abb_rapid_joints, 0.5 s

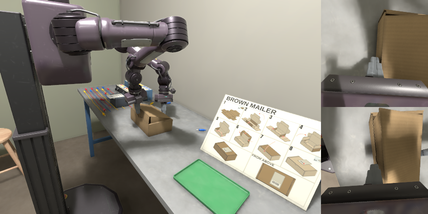R joints 96 21 -118 120 -57 -19 93, 370 -21 914, 19 15 -97, 98 0 19, 0. L joints 85 6 -116 57 -55 22 58, 552 -6 862, -9 -25 -96, -100 0 10, 0. Torso joints 794. Base. Camera 25 -813 1303, 49 79 -38, 86 -50 7
T_ROB_R: MoveAbsJ [96.1,21.4,-117.9,119.7,-56.9,-19.1,92.6], vmax, fine, tool0;
T_ROB_R: g_MoveTo 0.0;
T_ROB_L: MoveAbsJ [84.7,5.7,-116.3,57.1,-54.7,22.1,58.3], vmax, fine, tool0;
T_ROB_L: g_MoveTo 0.0;
Set_torso [794.0];
Set_base [0.0,0.0,0.0];

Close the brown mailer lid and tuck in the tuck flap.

T_ROB_R: MoveAbsJ [98.4,21.9,-115.5,110.8,-58.0,-5.0,85.2], vmax, fine, tool0;
T_ROB_L: MoveAbsJ [90.3,28.7,-108.3,85.8,-60.1,5.4,55.6], vmax, fine, tool0;
T_ROB_L: g_MoveTo 28.3;
Set_torso [784.0];
